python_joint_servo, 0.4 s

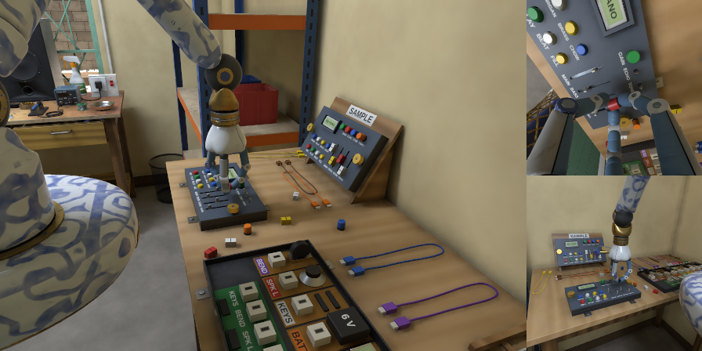R joints -64 45 -41 114 48 39 43, 422 220 65, 0 1 -100, 63 -78 0, 16, tips 0 -16 146, 13 8 145, -14 8 146. Torso joints 573. Base. Camera 269 -465 426, 30 85 -43, 95 -32 1
arm.servo_j([-1.113, 0.785, -0.714, 1.985, 0.830, 0.683, 0.750])
arm.gripper.move(0.016)
arm.move_thumb(0.000, -0.016, 0.146)
arm.move_index(0.013, 0.008, 0.145)
arm.move_middle(-0.014, 0.008, 0.146)
torso.move(0.573)
base.move(0.000, 0.000, 0.000)

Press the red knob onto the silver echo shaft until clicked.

arm.servo_j([-1.226, 0.829, -0.784, 2.041, 0.889, 0.397, 0.880])
arm.gripper.move(0.000)
arm.move_thumb(0.000, -0.011, 0.143)
arm.move_index(0.009, 0.005, 0.144)
arm.move_middle(-0.009, 0.003, 0.142)
